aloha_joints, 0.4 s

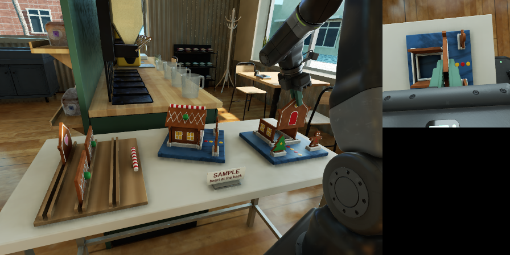R joints 34 32 90 -32 56 95, 398 -409 207, -16 -43 -89, -94 34 0, 8. Torso joints 441. Base. Camera 44 390 429, 71 -57 -41, -61 -79 4
[0.585, 0.561, 1.574, -0.565, 0.969, 1.652, 0.07, 0.441, 0.000, 0.000, 0.000]

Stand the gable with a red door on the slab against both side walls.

[0.596, 0.643, 1.625, -0.622, 0.858, 1.743, 0.06, 0.441, 0.000, 0.000, 0.000]
